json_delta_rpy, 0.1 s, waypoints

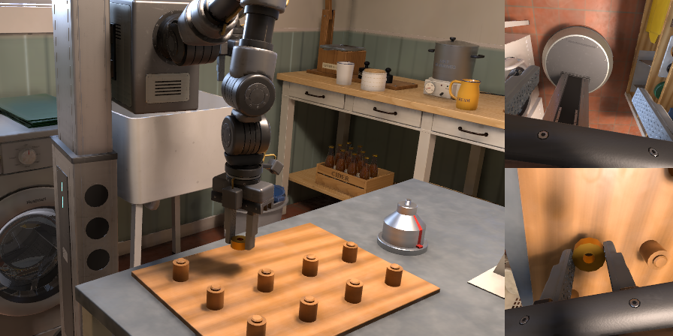R 0 -618 68, 0 0 -100, 43 -90 0, 34. L 315 -17 263, 0 0 -100, 0 -100 0, 110. Base. Camera -537 -1473 536, 52 80 -30, 85 -53 6

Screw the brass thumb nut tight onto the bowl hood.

{"right": {"position": {"x": 63.4, "y": -8.0, "z": 14.4}, "rotation": {"roll": 0.1, "pitch": -0.1, "yaw": 6.7}, "grip": 0.22}, "left": {"position": {"x": 0.9, "y": -0.4, "z": -0.3}, "rotation": {"roll": 0.0, "pitch": 0.1, "yaw": 0.0}}, "base": {"forward": 0.0, "left": 0.3, "turn_left": 0.0}}
